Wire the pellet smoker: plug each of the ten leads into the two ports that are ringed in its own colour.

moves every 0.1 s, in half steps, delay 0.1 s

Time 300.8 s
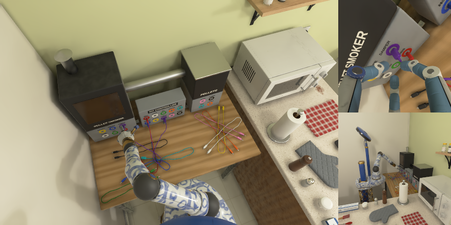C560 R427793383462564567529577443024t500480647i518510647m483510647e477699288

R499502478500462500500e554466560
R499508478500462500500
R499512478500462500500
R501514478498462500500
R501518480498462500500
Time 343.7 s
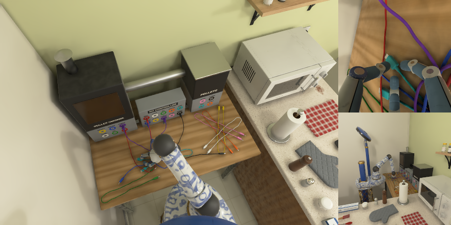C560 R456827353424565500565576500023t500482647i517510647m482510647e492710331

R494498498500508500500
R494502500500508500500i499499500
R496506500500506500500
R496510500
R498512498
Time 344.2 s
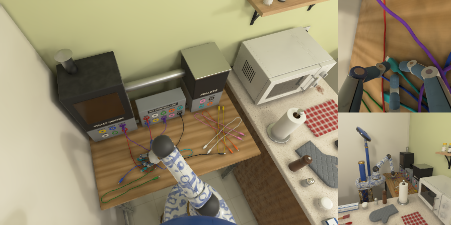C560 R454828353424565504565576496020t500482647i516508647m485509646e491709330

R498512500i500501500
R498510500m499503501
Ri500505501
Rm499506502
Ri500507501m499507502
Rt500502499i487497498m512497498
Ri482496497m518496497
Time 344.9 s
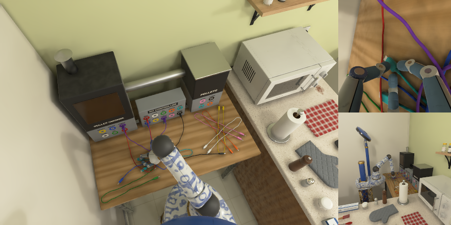C560 R455829352424565505564576496017t500482647i516505646m485505645e490710331

Rt500502500i485497498m515497498
Ri489500498m512499498
Ri489501497
Rm511500496
Rm511500495
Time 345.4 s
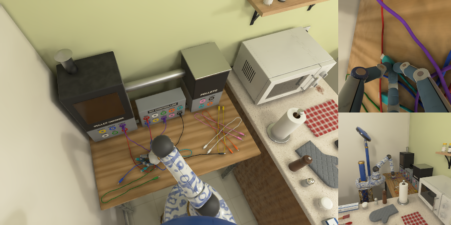C560 R454829352424565505565576496005t500485647i508501647m492501647e490711331

hold
Ri490502496
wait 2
R498496500
R498486500
R498476502
R500472500
R500480500
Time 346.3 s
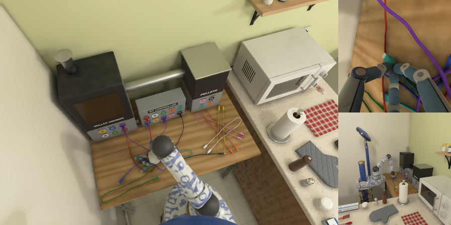C560 R454827352424565505565576496003t500485647i506503647m494502647e491708329

hold
Ri491499496
R500500500
hold
hold
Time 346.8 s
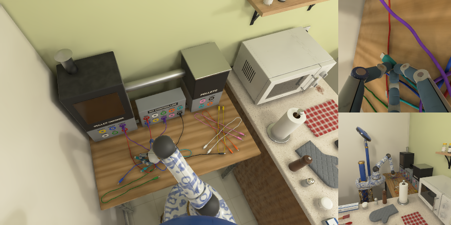C560 R454824352424565505565576496003t500485647i506503647m494502647e492706328

R490500503500492502500
R480500507500482502500
R469502510500474500500
R465504512500470500500
R463508512500468500500
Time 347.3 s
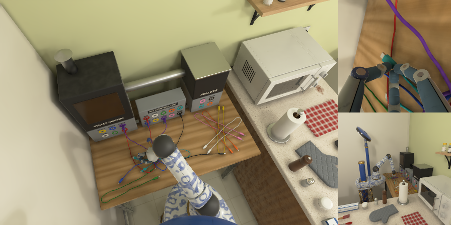C560 R450824353423564496564577503003t500485647i506503647m494502647e491708329

R463512512500470500500
R469514510500476500500
R478514507500482500500
R488510505500488500500
R494506502
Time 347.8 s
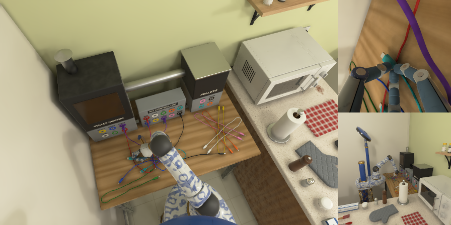C560 R442828356427564477562576519003t500485647i506503647m494502647e488715333

R496502500502498500500
R498502500
hold
hold
Rt500502500i506504500m495505500
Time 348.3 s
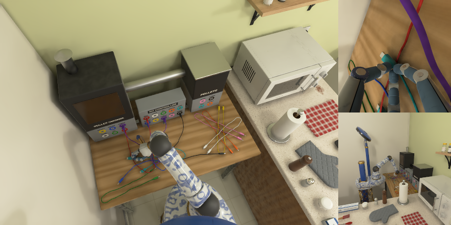C560 R441828356428565476561576521003t500485647i506503647m494501647e488716333

Rt500497499i512508499m489510499
Rt500495499i516510499m485512499
Rt500495500i512507500
Rm492506501
Ri504504502
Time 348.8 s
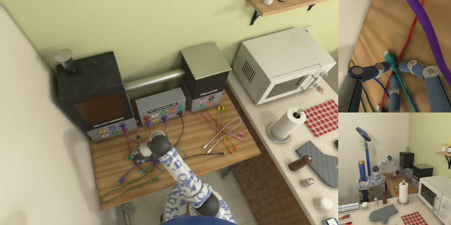C560 R441828356428565476561576521022t500481646i517509644m484509644e488716333

Rm496504503
Ri503504503
Rm496505504
Ri502504503
hold
Ri502505502m496505503
Ri502505502
Rm496506503
hold
Ri501506502
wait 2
R496504494498518500500t500504499i495499499m504499499
R495506492498532500500t500516492i480489488m520490489e495486484
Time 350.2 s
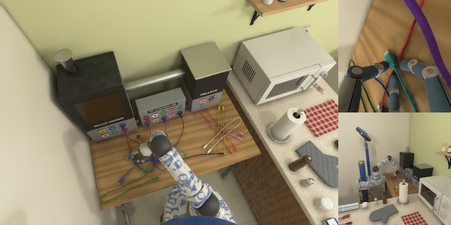C560 R441828356428565476561576521024t500480647i518509647m482509647e488716333

R495508492500532500500t500527484i466481474m534481475
R496508494500522500500t500527482i467481470m533481470
R498504496500512500500t500489507i509508506m491507506
R494502500t500486508i511509507m489509507
R492500501t500484508i512511507m487510507
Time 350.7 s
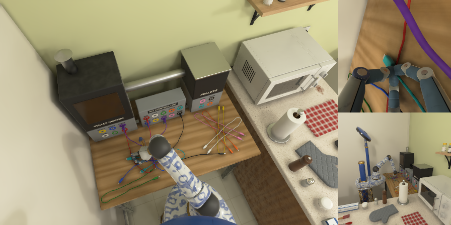C560 R440829355424564491564577507000t500494641i507501642m494502641e487714330

R492502499t500493503i510509505m489509506
Rt500501499i509509504m489509505
Ri508509504m489509505
Rt500503499i508509504m489509506
Ri508510504m488510506
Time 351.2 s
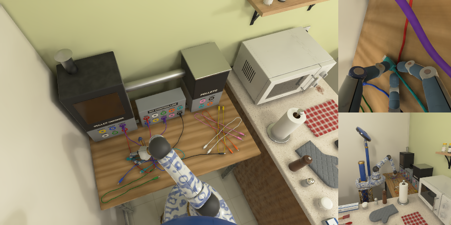C560 R439828355424564492564577507015t500482647i513506646m488506645e487713330

R496506498
R494508498i508510504m488511506
R490508495i508510504m487511506
R488510495
R486510493i508510504
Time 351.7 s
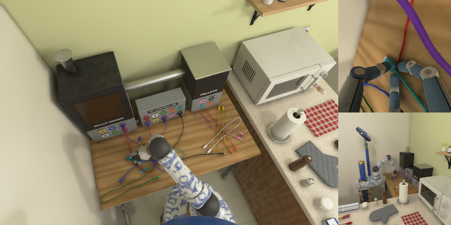C560 R438828355424564492564577507016t500483647i514508646m487507646e487713329

Rm487511506
R490512495m486511505
Rm486511505
hold
Ri506510503m486512505
Rt500501500i501502500m504498501
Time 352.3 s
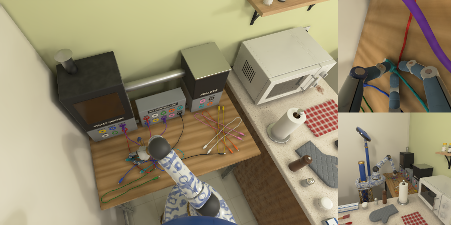C560 R438828355424564492564577507017t500483647i516508647m487507646e486713329

Ri485493496m510495498
Ri482492496
Ri485494496
Ri489496496m508501498
Ri489496495m513503496
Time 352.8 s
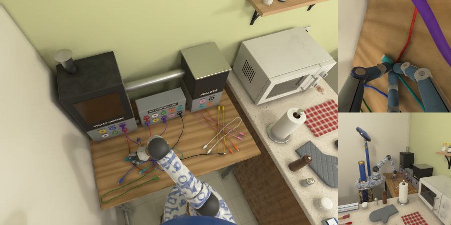C560 R437829354424564492564576507006t500484647i507501646m491501646e486714329

Ri488495495m517505494
Ri487494494m521506491
Ri486494494m524507488
Ri485494493m525508486
hold
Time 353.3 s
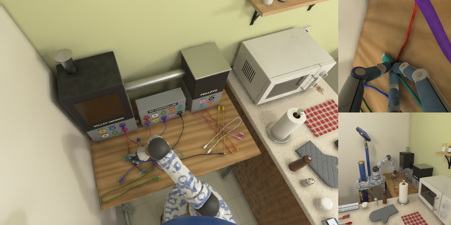C560 R437829354424564491564577507002t500484647i506500647m496502645e486714329

Rm500500499
Ri485493492m500499498
R500500500i485493493
R502494500m506500497
R502488500i486494493m511502496
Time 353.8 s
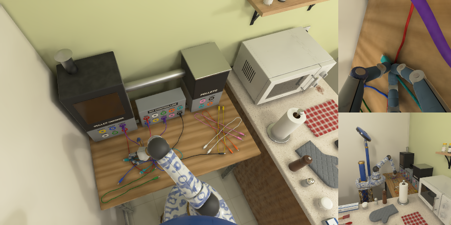C560 R437829354424564492564576507003t500484647i503498647m491501645e486714329

R492486499m516503495
R482488497i486493492m521504492
R472494496i485493492m525505490
R468498496
R468502496
